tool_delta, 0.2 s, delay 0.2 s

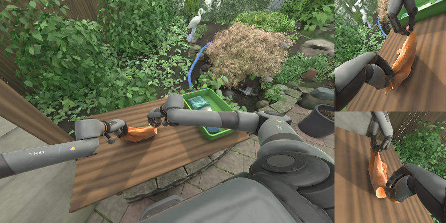R -67 527 384, 0 100 -1, -90 1 44, 1, tips 19 42 122, 25 60 124, 6 59 124, -13 54 121. L -243 541 327, 0 100 1, -35 0 -94, 0, tips 16 -48 120, 24 -55 124, 6 -59 124, -13 -53 121. Base. Camera 680, 0 73 68, 100 0 0

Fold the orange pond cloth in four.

R522478525500500500499t501519492i499487495m500493497r500500500 L520524522500500500500t503487494i499510496m500507497r500500500 B500500500
